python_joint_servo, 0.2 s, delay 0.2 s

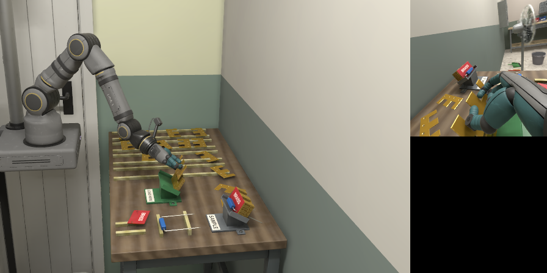R joints 22 35 -11 117 12 -34 70, 526 -289 960, 84 2 -54, 1 -100 -2, 10, tips 14 23 91, 15 54 92, 5 37 53. Torso joints 591. Base. Camera 321 -1751 1626, 17 92 -36, 98 -17 3
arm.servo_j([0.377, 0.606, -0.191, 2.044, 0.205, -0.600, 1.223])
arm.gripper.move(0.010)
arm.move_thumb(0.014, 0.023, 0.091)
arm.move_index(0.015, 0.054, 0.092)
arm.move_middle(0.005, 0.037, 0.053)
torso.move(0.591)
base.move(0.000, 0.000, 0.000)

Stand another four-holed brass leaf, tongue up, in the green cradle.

arm.servo_j([0.378, 0.632, -0.189, 2.048, 0.212, -0.628, 1.229])
arm.gripper.move(0.000)
arm.move_thumb(0.015, 0.030, 0.088)
arm.move_index(0.016, 0.047, 0.088)
arm.move_middle(0.005, 0.038, 0.053)
